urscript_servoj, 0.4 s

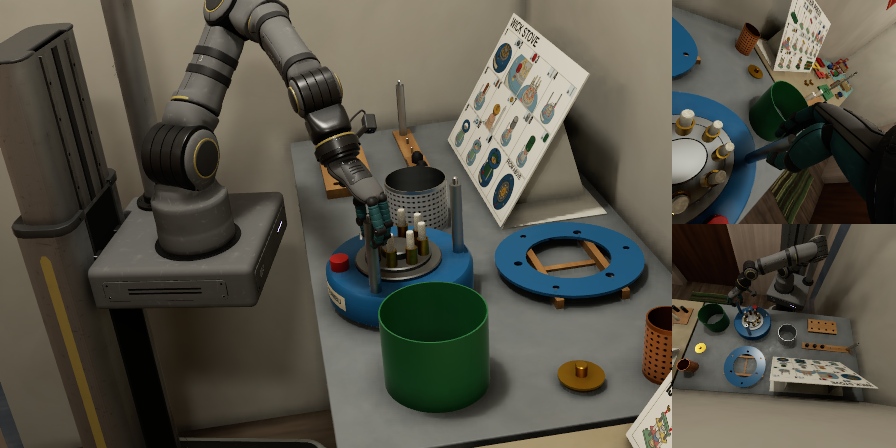R joints -69 43 -109 130 49 36 -10, 389 -185 152, 1 0 -100, 57 -82 0, 23, tips 12 22 104, 20 57 105, 5 58 105. Torso joints 488. Base. Camera 541 -1245 734, -17 87 -46, 99 13 -10
servoj([-1.2121, 0.7543, -1.9045, 2.2642, 0.8628, 0.6356, -0.1775])
rq_move(183)
set_thumb([0.012, 0.022, 0.104])
set_index([0.020, 0.057, 0.105])
set_middle([0.005, 0.058, 0.105])
set_torso([0.488])
set_base([0.000, 0.000, 0.0000])

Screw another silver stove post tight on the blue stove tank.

servoj([-1.4426, 0.1005, -2.2093, 2.1827, 0.8566, 0.7125, -1.3559])
set_thumb([0.013, 0.022, 0.104])
set_torso([0.486])
set_base([0.000, 0.000, 0.0002])
